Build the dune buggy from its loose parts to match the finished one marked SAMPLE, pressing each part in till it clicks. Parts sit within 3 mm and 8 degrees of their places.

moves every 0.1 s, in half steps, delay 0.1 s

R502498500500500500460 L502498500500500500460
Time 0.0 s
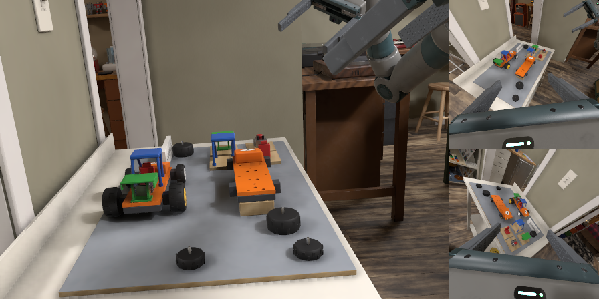C517 R546514525427547451432460561128e628555585 L541511383458556571582488557128e604537292

R488506500500504498460 L501512504498504500460
R466520502497508494460 L500536510496512503469
R430542503494516491479 L497574519493524505500
R395562505491522485500 L493608530489536506500
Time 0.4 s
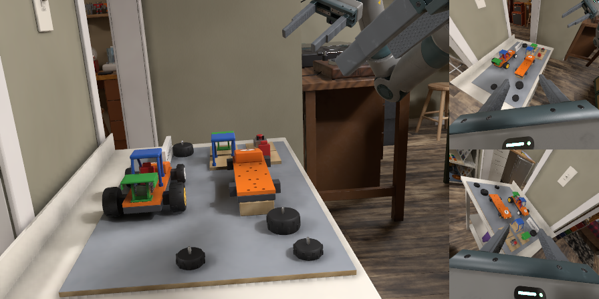C517 R540517526426549453434463565069e628554585 L541516385462557573585491552082e605541293

R371576505491528481500 L492630536487544506500
R359584503489532480500 L490640540485546507500
R356588501489534480500 L494624535487542508500
R358588499489534480500e435430521 L496598527489534508500
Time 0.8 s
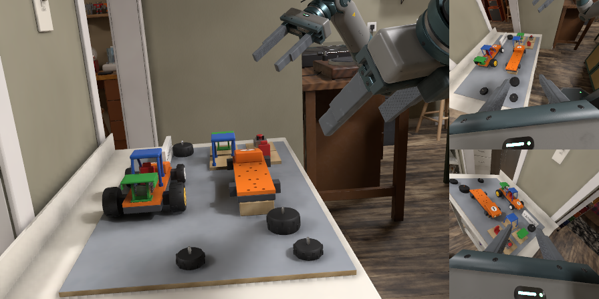C517 R516531526426555462442475577069e621548588 L539539391479562576596497528082e604552300

R374580496491532481500e433416523 L501562516493522505500
R394566497491528485500e438414520 L501530506
R414556496492524489500e440434508
R422548496492520489500e436468492
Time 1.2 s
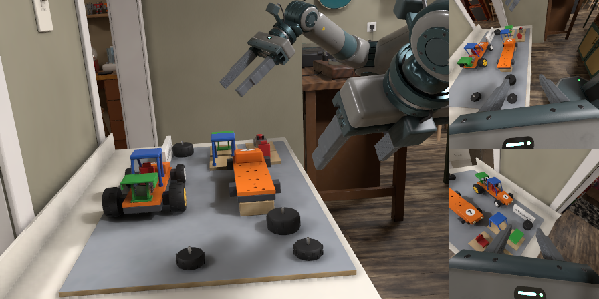C517 R498543526427561471452484586069e612537590 L539548393486564575598500519082e604555303

R424550494494520489500e424520468
R420550493494520489500e414556447
R417554487492520487500
R406560483491524485500
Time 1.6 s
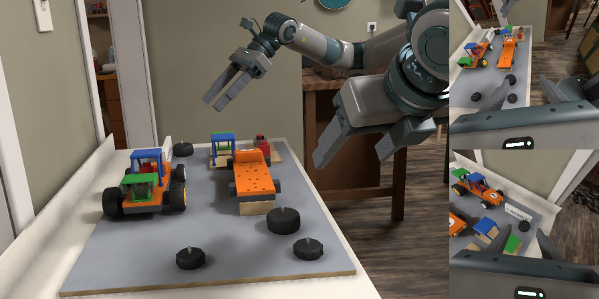C517 R482554525428566478463492593069e597539584 L539548393485564575598500519082e604554303

R399568480491526483500
R414566480492524487500
R439556484494518491500
R470534491
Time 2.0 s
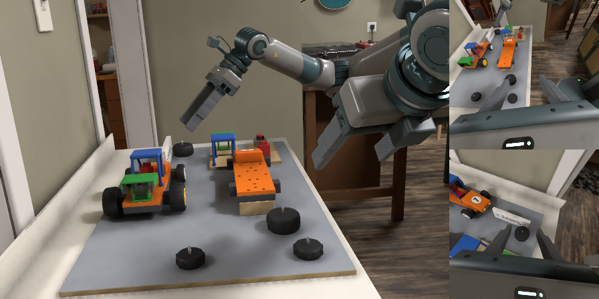C517 R467565522432571483476499597069e582549571 L538548393485564575598500519082e604554303

R489514496500504498500
L504498499
hold
hold
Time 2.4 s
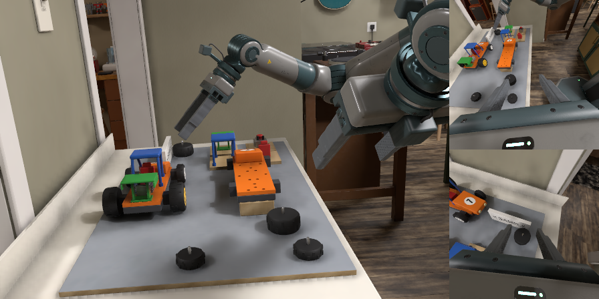C517 R465568521433572484477500597069e581550569 L539548393485564575598500519082e604554302

hold
hold
R504494499
R504492499 L504496497
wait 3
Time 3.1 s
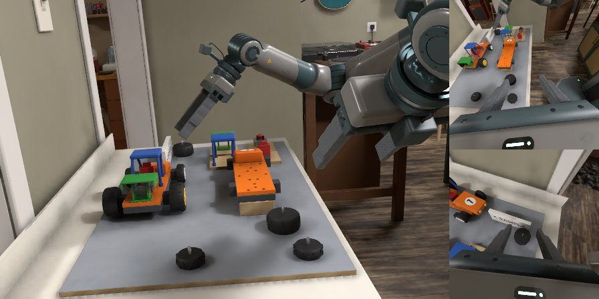C517 R466567521432572484477500597069e581550569 L539547393485564575598500519082e604554302

hold
R499514496
R497532494
R497550494
R499554496
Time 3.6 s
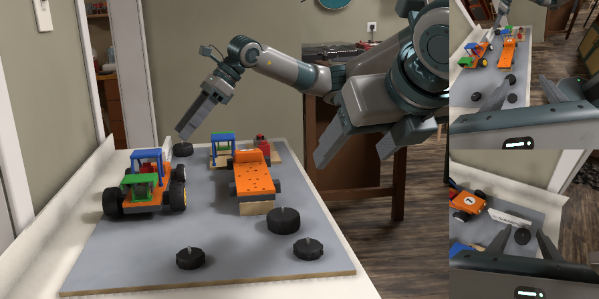C517 R465570521433572484477500597069e581552568 L539547393485564575598500519082e604554302

R502548498
R504534497
R504518499
hold
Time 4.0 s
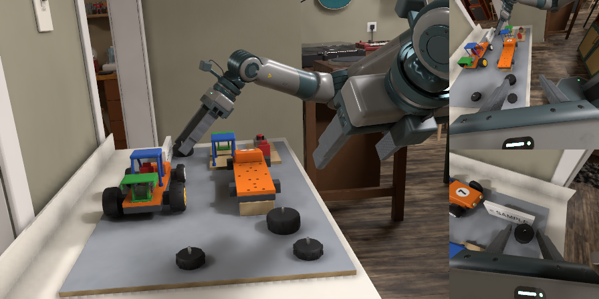C517 R465578521433572484477500597069e583555568 L539547393485564575598500519082e604554302

hold
hold
R502496500500500500460
R502496500500500500460
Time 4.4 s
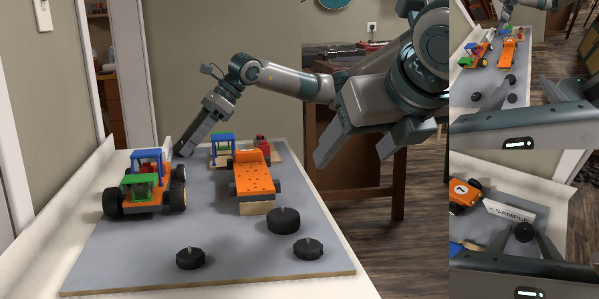C517 R465579521433572484477500597057e583555568 L539547393485564575598500519082e604554302

R502498500500500500460
R502498498500500502490
R502498498500500502490
R502498500500500500490
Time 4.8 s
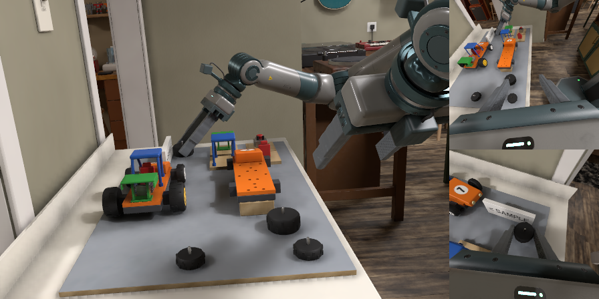C517 R465579521432572484477500597052e584555568 L539547393485564575598500519082e604554302

R502498500
hold
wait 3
R502472500
R502444498
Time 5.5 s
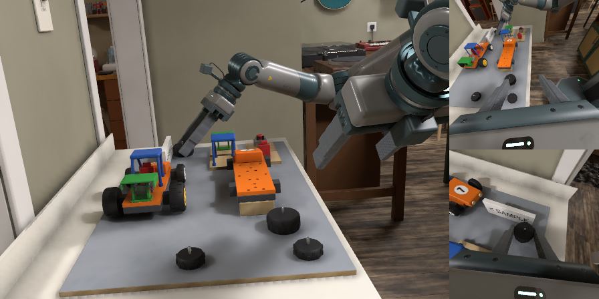C517 R465579521433572484477500597052e583555568 L539547393485564575598500519082e604554302

R504406485500496502500
R510392464500488500500
R519410418500470500500
R530446374500452500500
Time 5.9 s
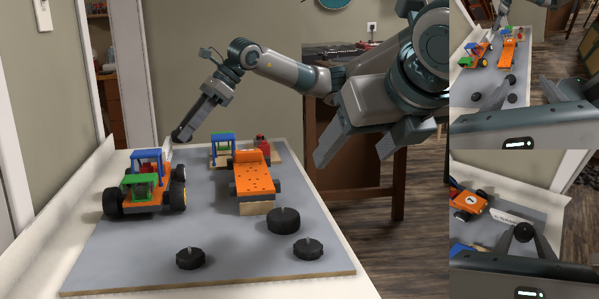C517 R466564517433572482474500596052e578549568 L539547393485564575598500519082e604554302

R539478342498438500500e459510460 L502500500
R541490329498434500500
R543494327498432500500
R542496325498432500500
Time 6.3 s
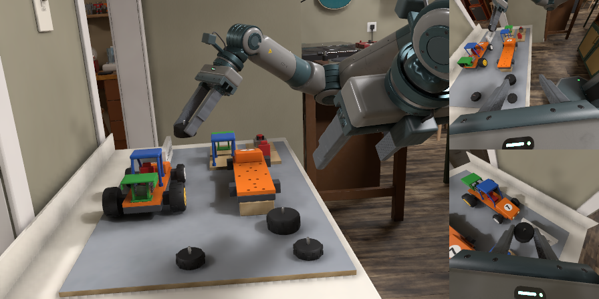C517 R472560491443572460442500582052e571550560 L539547393485564575598500519082e604555302

R543498327498432500500
R543498327498434500500
R545496329500434500500e431508400
R545496330500434500500e429504388
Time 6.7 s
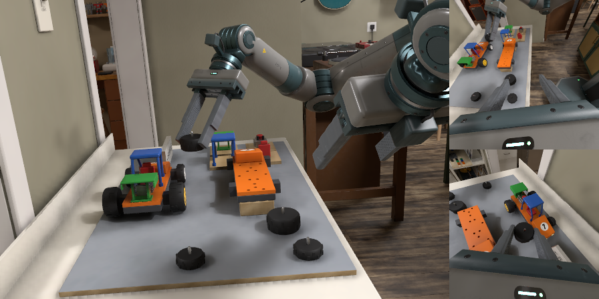C517 R478560465461572443418500557052e563551551 L539547393485564575598500519082e604554302

R544496333500434500500
R544496333500434500500
R542496335498436500500
R543496339498438500500
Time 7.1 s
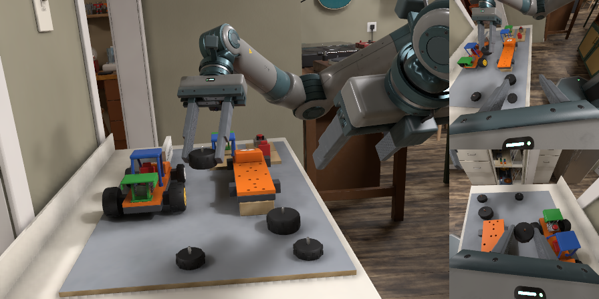C517 R486560432490572432401500515052e548550526 L539547393485564575598500519082e604554302

R540500350500442500500
R537506366500448502500e460474365
R528518400500460502500
R520532436498474502500
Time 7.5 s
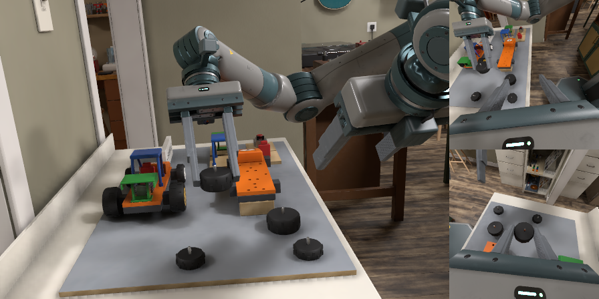C517 R492561409511572432401501484052e542546508 L539547393485564575598500519082e604554302

R509542470
R506548489500496500500
R502552498
R502552500500500500500
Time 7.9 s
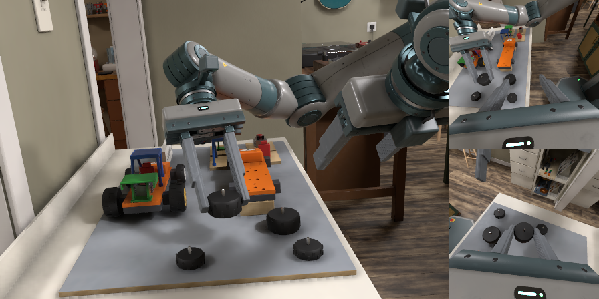C517 R494568401519572433404500473052e542548499 L539547393485564575598500519082e604554302

R502552502
R502546502
R500532502
hold
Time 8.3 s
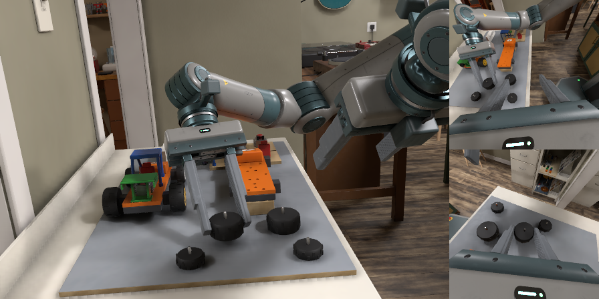C517 R494578400519572433404500473052e544552500 L539547393485564575598500519082e604554302

hold
R502498502500500500516
hold
hold
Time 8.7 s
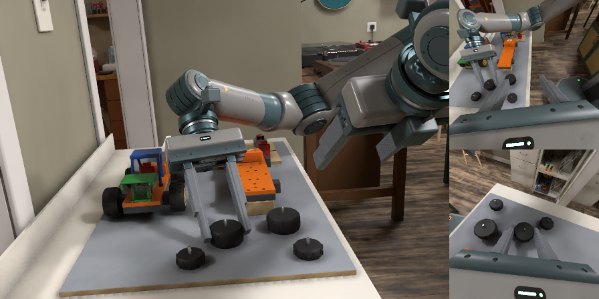C517 R494579400519572433404500473061e544552499 L539547393485564575598500519082e604554302

hold
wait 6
R503476504
R503454508 L501500504500500500486
R509430529500504502500 L488508514504504499500
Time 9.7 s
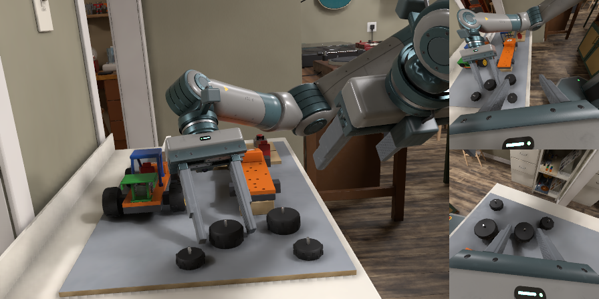C517 R494577401519572433404500473068e543551500 L539547393485564575598500519082e604554302

R517424556500508500500e500490551 L472522527508506501500
R528436595498514500500e517508588 L447542547514512502500
R535454624498518498500e535520616 L427558565519516503500
R541468641498522498500e549522636 L415566575521520503500
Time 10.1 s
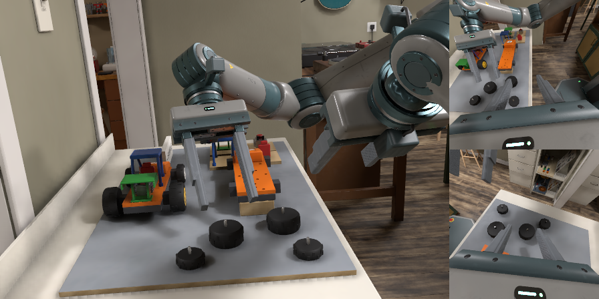C517 R497566411514572432402499478068e545551514 L533552398489560580599499514068e600560310

R542472647498522498514e557518637 L417568574521520503500
R542474643498522498500 L434560557517514503500
R540478633498520498500 L457550537511508502500
R533488602500516498500 L481530517
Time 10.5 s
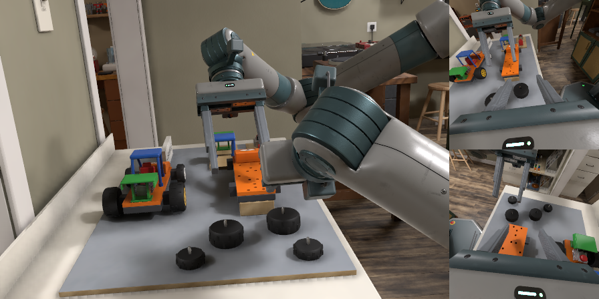C517 R503561436505571430400499492082e556554537 L519563409498550587600499503068e593565323

R523500567
R511506533500504498500 L498502500500500502500
L500500498
R502500502
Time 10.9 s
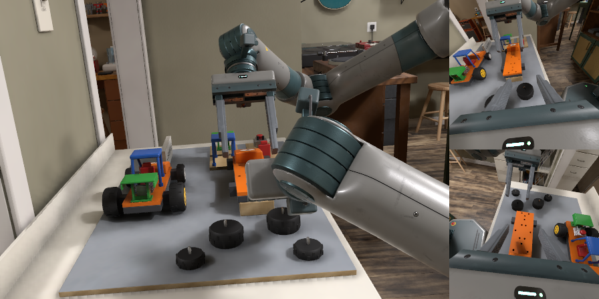C517 R507561447501571429400500498082e561554546 L518566411498548587600500502068e593565325

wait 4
R504498497
hold
R504498497
R502498498
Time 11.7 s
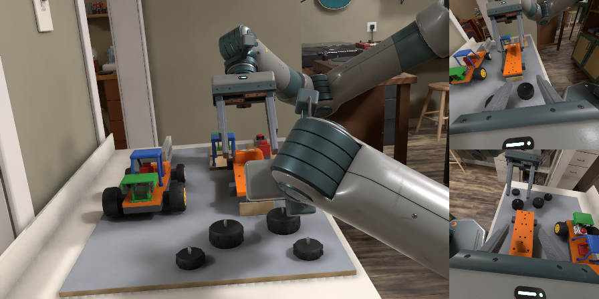C517 R507561447501571429400500498082e561554546 L517566411498548587600500502068e593565325

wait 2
R502516500 L502514500
R504532501 L500532500
R505550503 L500550500
R503552504 L500554498
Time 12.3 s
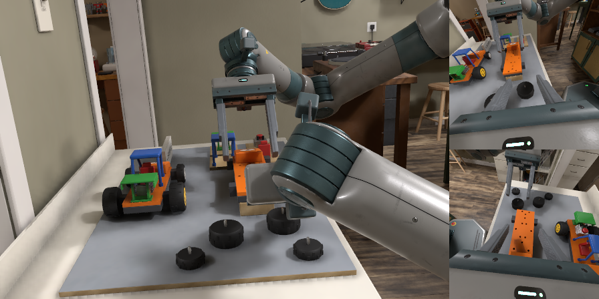C517 R507563447501571429400500498082e562555546 L517569411498548587600500502068e593566325

R502546502 L502548500
R502534500 L502536500
R502518500 L502520500
R502508500
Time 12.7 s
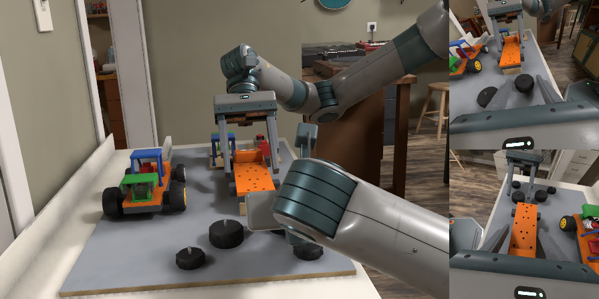C517 R507572448501570429400500498082e565559547 L517578411499548588600500502068e596570326

hold
hold
R502498500500500502460 L502498500500500500460
R502498500500500502460 L502498500500500500460
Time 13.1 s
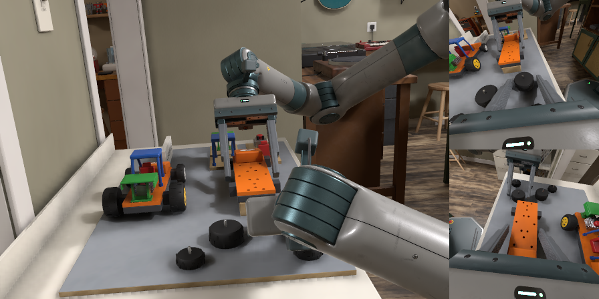C517 R507573448501571429400500498076e565559547 L517579411498548587600500502062e596570326

R502498500500500500460 L502498500500500500460
R502498500502500500490 L502498500500500500490
R502498500502500500490 L502498500500500500490
R502498498500500500490 L502498500500500500490
